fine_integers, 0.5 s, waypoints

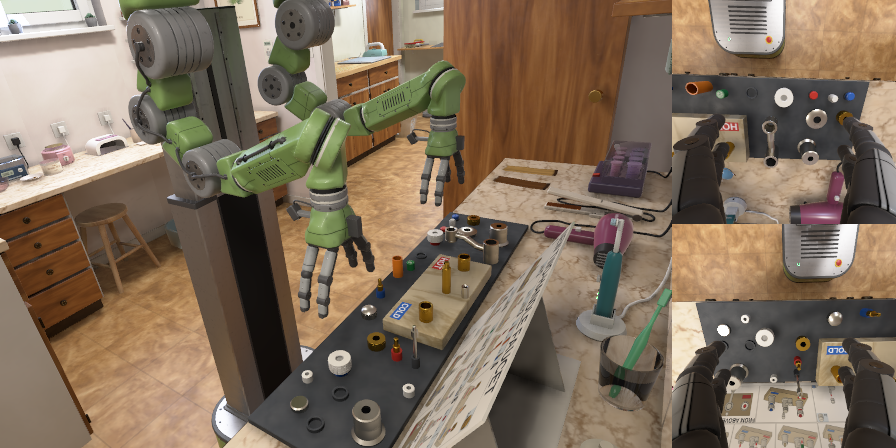R 422 -229 170, 0 0 -100, 0 100 0, 126, tips 18 -74 147, 18 74 147, -18 74 147, -18 -74 147. L 423 230 171, 0 0 -100, 0 100 0, 126, tips 18 74 147, 18 -74 147, -18 -74 147, -18 74 147. Base. Camera 816 -739 593, -54 72 -43, 82 56 -10
42183,-22943,17008,-3,-31412,-8,12610,1842,-7384,14667,1842,7367,14672,-1842,7367,14672,-1842,-7365,14673,42260,23030,17074,38,31413,-15,12610,1842,7401,14657,1842,-7407,14654,-1842,-7407,14654,-1842,7409,14653,0,0,0

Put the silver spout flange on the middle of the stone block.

41563,-24509,15270,-5709,-30874,-15,9943,1842,-5808,14645,1842,5484,14662,-1842,5485,14662,-1842,-5482,14663,43670,26724,12280,4290,31079,-12,9886,1842,5784,14686,1842,-5469,14697,-1842,-5469,14697,-1842,5468,14697,11,-7,0
